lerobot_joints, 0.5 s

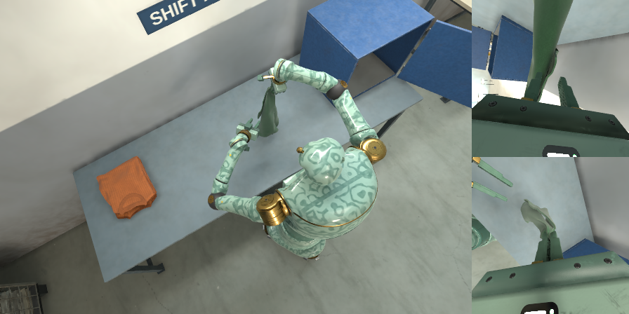R joints 99 15 -59 80 129 -147 -141, 545 -82 502, 35 1 -94, 92 -21 34, 3. L joints 49 39 -48 116 71 -54 20, 513 48 340, 53 -74 -41, 81 58 -1, 33. Torso joints 418. Base. Camera -120 364 1547, 39 -10 -92, -48 -87 -11
{"right_j1.pos": 99.2, "right_j2.pos": 14.6, "right_j3.pos": -59.4, "right_j4.pos": 79.8, "right_j5.pos": 129.4, "right_j6.pos": -147.0, "right_j7.pos": -141.0, "right_grip.pos": 3, "left_j1.pos": 49.0, "left_j2.pos": 39.1, "left_j3.pos": -48.0, "left_j4.pos": 115.8, "left_j5.pos": 71.5, "left_j6.pos": -53.7, "left_j7.pos": 19.9, "left_grip.pos": 30, "t1.pos": 418.5, "forward.pos": 0.0, "left.pos": 0.0, "turn_left.pos": 0.0}

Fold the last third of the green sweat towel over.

{"right_j1.pos": 99.1, "right_j2.pos": 14.6, "right_j3.pos": -59.3, "right_j4.pos": 79.9, "right_j5.pos": 129.3, "right_j6.pos": -147.0, "right_j7.pos": -141.1, "right_grip.pos": 0, "left_j1.pos": 48.8, "left_j2.pos": 32.3, "left_j3.pos": -49.0, "left_j4.pos": 108.0, "left_j5.pos": 68.6, "left_j6.pos": -52.6, "left_j7.pos": 16.4, "left_grip.pos": 27, "t1.pos": 419.1, "forward.pos": 0.0, "left.pos": 0.1, "turn_left.pos": 0.0}
